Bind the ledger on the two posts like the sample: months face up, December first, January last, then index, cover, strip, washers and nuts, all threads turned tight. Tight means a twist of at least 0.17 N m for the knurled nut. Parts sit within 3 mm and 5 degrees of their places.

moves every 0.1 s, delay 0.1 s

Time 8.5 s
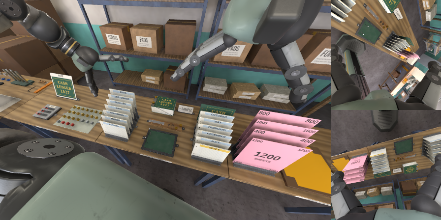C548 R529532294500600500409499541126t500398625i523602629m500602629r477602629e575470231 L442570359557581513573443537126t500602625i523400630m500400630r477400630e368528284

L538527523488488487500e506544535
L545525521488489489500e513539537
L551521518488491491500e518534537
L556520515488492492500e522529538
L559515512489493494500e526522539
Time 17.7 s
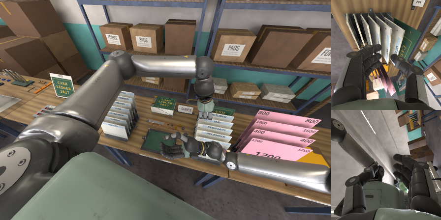C548 R499609302404473502474591467035t500473645i523526646m500526646r477526646e619582259 L558620349536592517528472592021t500521645i523482646m500482646r477482646e459547344

hold
hold
L499499499501500500500
R499499499
R499498498
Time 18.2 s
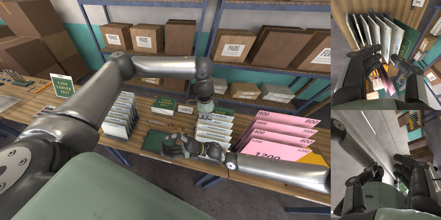C548 R499610302404473502474591466035t500473645i523526646m500526646r477526646e619583259 L558620349536592518528471591021t500521645i523482646m500482646r477482646e460548344

hold
hold
hold
R501511498506505502500 L505506495500499502500
R504522498511511503500 L511512491500497504500e524496495
R506527497513513503500 L515514488501497505500e532490492
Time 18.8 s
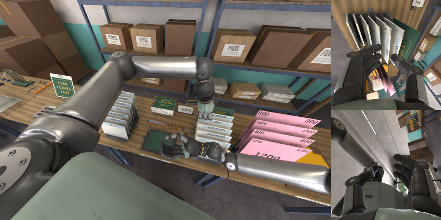C548 R499612301404472503473591470035t500473645i523526646m500526646r477526646e619584258 L559621349535592518528471592021t500521645i523482646m500482646r477482646e462549344

R507526497513513503500 L516512489501497505500
R506527497513514503500 L515512488501497505500
R504528497513514503500 L513513488501496505500e531499489
R504528498512514502500 L512512489501496505500e531494487
R505528498512514500500 L512512490501496505500e530496486
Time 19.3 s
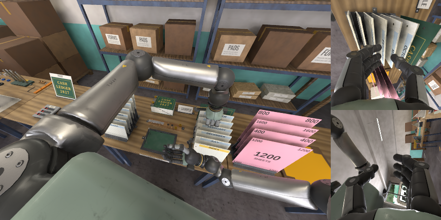C548 R503626301409464519464593502035t500473645i523526646m500526646r477526646e614598252 L566628343525595521525473593021t500521645i523482646m500482646r477482646e478545339

R506529497512514498500 L513513489501497504500e531502485
R507530497511515497500 L513512489501497504500e529501484
R507531496510516496500 L510510491500497504500e525500485
R507530496510515496500 L507508494500498503500e519500488
R506530497510515496500 L504507496e512500492
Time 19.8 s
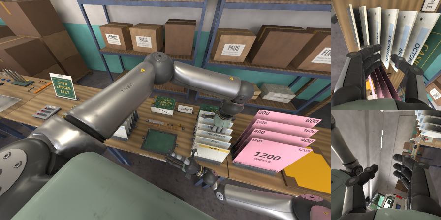C548 R507642300415461535471591531035t500473645i523526647m500526646r477526646e608611244 L573635338515596523522474594021t500521645i523482646m500482646r477482646e493544331

R505530497510515496500 L501506497e509504495
R505526497509513496500 L500505499501499501500
R504520498507511497500 L500504498
R502511499 L500501498500500500500
R499504499501502500500
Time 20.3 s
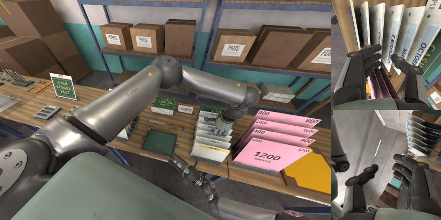C548 R511657299423459548488585552035t500473645i523526646m500526646r477526646e598623234 L575639337512596524521474594021t500521645i523482646m500482646r477482646e498545328

hold
hold
hold
hold
L498499500
L497499500
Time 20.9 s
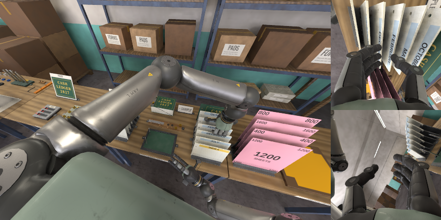C548 R511658299424459549489584553035t500473645i523526646m500526646r477526646e597624234 L575639337512596524521474594021t500521645i523482646m500482646r477482646e498545328

hold
hold
hold
L498505499
L498512500
L498519500
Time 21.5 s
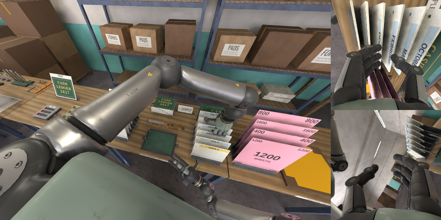C548 R511658299424459549489584553035t500473645i523526646m500526646r477526646e597624234 L575640337512596524521474594021t500521645i523482646m500482646r477482646e498546329

L498523500
L498524498
L498523497499500499500
L497520497
L497516498
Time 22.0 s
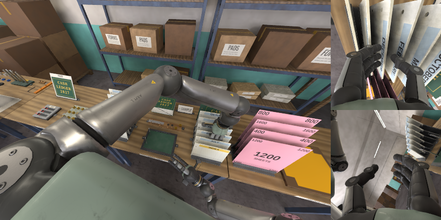C548 R511658299424459549489584553035t500473645i523526646m500526646r477526646e597624234 L575653336513597523521475594021t500521645i523482646m500482646r477482646e498553328

L498510498
L499504498
Li500498501
L498502499
Li500496502m500499501
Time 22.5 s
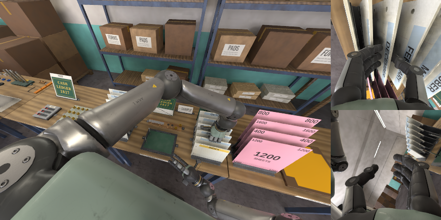C548 R511658299423459549489584553035t500473645i523526646m500526646r477526646e597624234 L575657336513597523521475595020t500520645i523485645m500483646r477482646e499556328

hold
Lt500498500i500497502m500499501r500501500
Lt500495500i500502501m500503500r500504500
Li500503501m500504500
Lt500495500i500503501m500504500r500504500
Lt500495500i500503500m500504500r500504500
Lt500495500i500504500m500504500r500504500
Lt500495500i500504500m500504500r500504500
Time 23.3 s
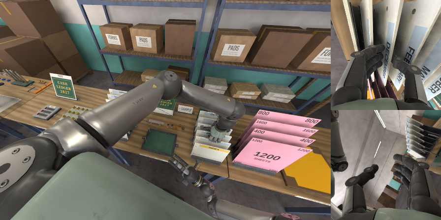C548 R511658299424459549489584553035t500473645i523526646m500526646r477526646e597624234 L575658336513597523521475595010t500515645i523489646m500487646r477486646e499557328

Lt500501500i500499500m500504500r500504500
Lm500504500r500504500
Lm500499500r500505500
Lr500505500
Lt500493498i500501500m500503499r500502499
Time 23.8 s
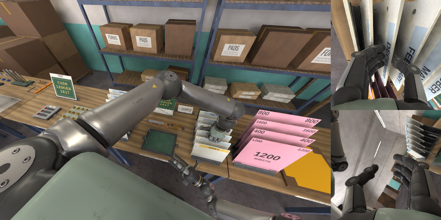C548 R511658299424459549489584553035t500473645i523526646m500526646r477526646e597624234 L575658336513597523521475595008t500516645i523490646m500490647r477491647e499557328

Lt500483493i500506498m500509497r500506497
Lt500475487i500511495m500514494r500511494
Lt500475486i500512495m500514494r500514493
hold
L499498500501500500500
hold
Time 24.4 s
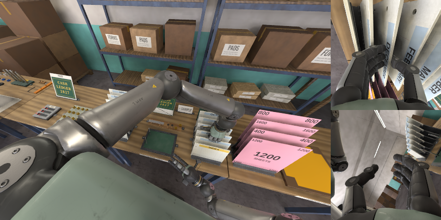C548 R511658299424459549489584553035t500473645i523526646m500526646r477526646e597624234 L574658336513597522521475595002t500512644i523492645m500492646r477492646e499557328

hold
L499495500500500500500
L498489500499500500500
L498480499498500500500
L497471497498500500500
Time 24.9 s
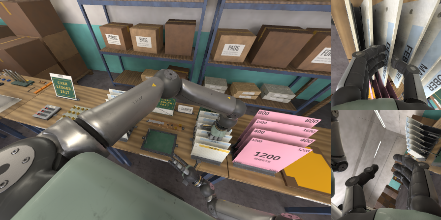C548 R511658299424459549489584553035t500473645i523526646m500526646r477526646e597624234 L574655336512597521522477595002t500512644i523492645m500492646r477492646e498556328

L493463494
L489458494499499500500
L481457496e485466507
L475457499501500500500t500478489i500512495m500514494r500514494e481453505
L472460502502500500500e478453503
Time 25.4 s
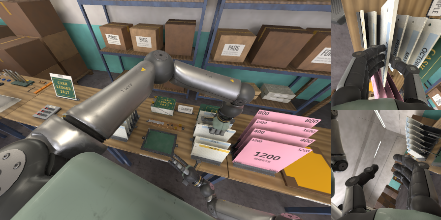C548 R511658299424459549489584553035t500473645i523526646m500526646r477526646e596624233 L569634334512597519521479595000t500510643i523491646m500492646r477492646e492543332

L473466503502500500500t500481491i500513494m500516493r500515493e477462502
L480476503e483473500
L489487501e491484499
L495495500e498493499
hold
